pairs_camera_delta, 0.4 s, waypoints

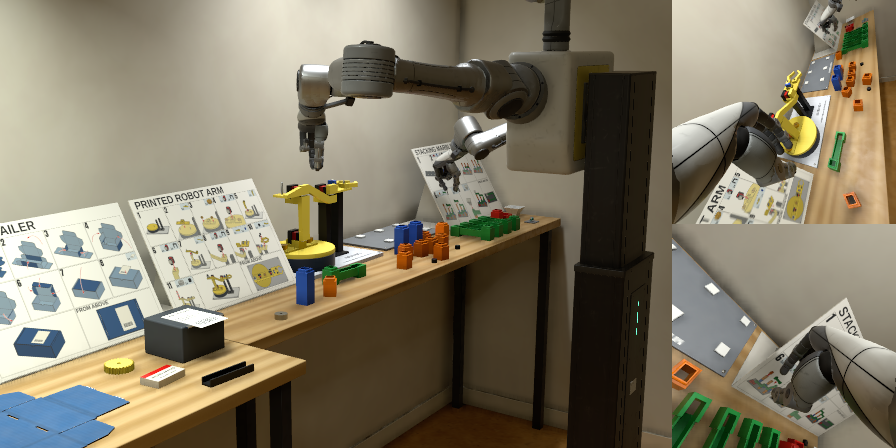R 377 -122 2929, 25 87 43, -73 -12 67, 12, tips 15 30 134, 16 70 135, 7 47 81, -11 44 71. L -46 -149 2182, 1 98 19, 12 19 -97, 20, tips 16 -32 134, 25 -68 135, 7 -69 135, -11 -44 71. Base. Camera 604, 0 -98 -20

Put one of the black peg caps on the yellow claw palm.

R: position x=+97 y=+13 z=+109 rotation rx=+5.2 ry=-4.0 rz=-4.7 thumb thumb_x=+1 thumb_y=+0 thumb_z=+0 index index_x=+0 index_y=+0 index_z=-1 middle middle_x=-1 middle_y=+0 middle_z=+0 ring ring_x=+0 ring_y=+0 ring_z=+1 | L: position x=+0 y=+0 z=+0 grip=+1 thumb thumb_x=+0 thumb_y=+1 thumb_z=+0 ring ring_x=+0 ring_y=+0 ring_z=-1 | base forward=+0 left=+0 turn_left=+0.0
